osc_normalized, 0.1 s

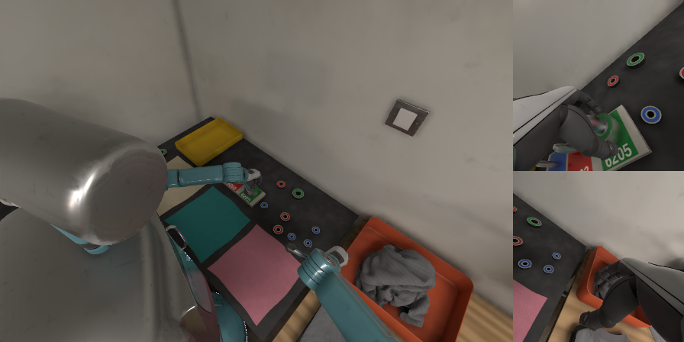R 470 -170 177, 0 0 -100, 100 0 0, 60, tips 15 9 124, 21 84 125, 4 84 125. L 493 277 48, 0 0 -100, -93 -36 0, 62, tips 15 -8 125, 21 -85 126, 4 -85 125. Base. Camera 156 -252 903, 36 54 -76, 84 -55 1

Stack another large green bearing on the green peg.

[0.000, 0.000, 0.000, 0.000, 0.000, 0.000, -0.25, 0.000, 0.000, 0.000, 0.000, 0.000, 0.000, 0.000, 0.000, 0.000, 0.000, 0.000, 0.050, 0.000, 0.000, 0.000, -0.31, 0.000, 0.000, 0.000, 0.000, 0.000, 0.000, 0.000, 0.000, 0.000, 0.000, 0.000, 0.000]
